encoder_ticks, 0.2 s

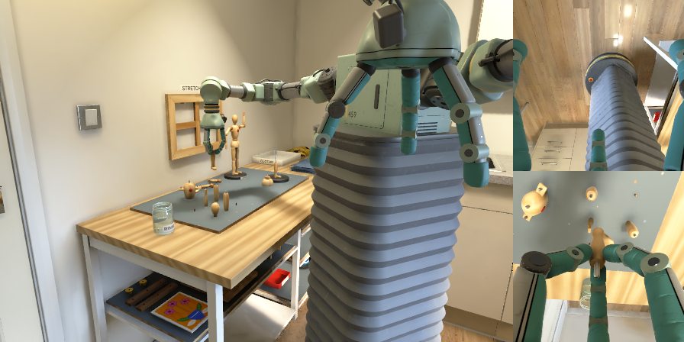R joints 50 81 -48 101 -133 115 57, 393 -517 235, 0 0 -100, -22 98 0, 13, tips 0 -16 146, 12 7 146, -12 7 146. L joints 121 67 -105 88 -126 131 -52, 454 473 407, 0 1 -100, 91 -42 -1, 142, tips 0 82 147, 71 -41 147, -71 -41 147. Torso joints 485. Base. Camera 722 735 475, -37 -90 -24, -92 38 0
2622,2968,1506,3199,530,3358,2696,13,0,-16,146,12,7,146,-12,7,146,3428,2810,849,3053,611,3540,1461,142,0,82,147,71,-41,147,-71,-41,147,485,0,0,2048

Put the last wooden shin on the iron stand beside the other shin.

2537,3132,1481,3268,694,3178,2669,0,0,-8,143,2,1,140,-1,1,140,3427,2809,849,3051,611,3539,1460,142,0,82,147,71,-41,147,-71,-41,147,485,0,0,2048
